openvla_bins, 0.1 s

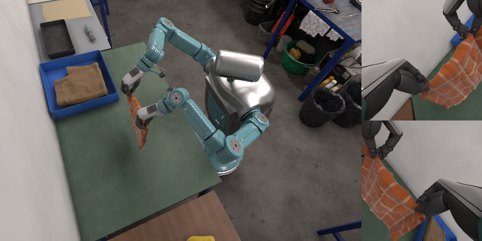R -242 -127 1088, -29 59 75, -75 35 -56, 0, tips 14 39 125, 21 50 125, 4 48 126. L -163 18 1005, -29 59 75, 92 -5 39, 0, tips 16 -39 126, 21 -52 126, 4 -49 126. Base. Camera 1977, 8 -53 -84

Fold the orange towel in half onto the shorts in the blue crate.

128 127 127 128 128 128 0 128 128 128 128 128 128 128 128 128 128 127 127 128 128 128 0 128 128 128 128 128 128 128 128 128 128 128 128
